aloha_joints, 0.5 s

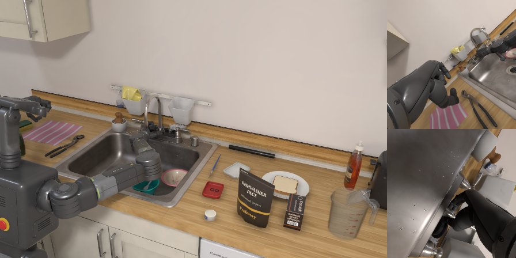R joints 103 32 -102 76 -3 -36 15, 804 -193 47, 87 -49 -9, 49 87 0, 20, tips 15 29 124, 21 66 125, 6 64 124, -10 41 58, -21 40 52. L joints 95 65 -31 135 77 -79 43, 430 191 211, 50 -23 -84, -76 35 -55, 16, tips 17 -25 107, 17 -69 108, 6 -43 74, -10 -40 66, -21 -39 60. Torso joints 166. Base. Camera -643 -952 865, 83 33 -45, 37 -93 2
[1.654, 1.130, -0.546, 2.348, 1.345, -1.377, 0.756, 0.17, 0.017, -0.025, 0.107, 0.017, -0.069, 0.108, 0.006, -0.043, 0.074, -0.010, -0.040, 0.066, -0.021, -0.039, 0.060, 1.803, 0.557, -1.787, 1.323, -0.050, -0.624, 0.262, 0.21, 0.015, 0.029, 0.124, 0.021, 0.066, 0.125, 0.006, 0.064, 0.124, -0.010, 0.041, 0.058, -0.021, 0.040, 0.052, 0.166, 0.000, 0.000, 0.000]

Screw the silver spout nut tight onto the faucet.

[1.654, 1.129, -0.546, 2.347, 1.345, -1.377, 0.755, 0.17, 0.017, -0.025, 0.106, 0.017, -0.068, 0.108, 0.006, -0.043, 0.074, -0.010, -0.040, 0.065, -0.021, -0.040, 0.060, 1.798, 0.325, -1.801, 1.145, 0.096, -1.041, 0.221, 0.06, 0.023, 0.079, 0.092, 0.020, 0.037, 0.112, 0.005, 0.039, 0.111, -0.011, 0.042, 0.056, -0.021, 0.041, 0.051, 0.166, 0.000, 0.000, 0.000]
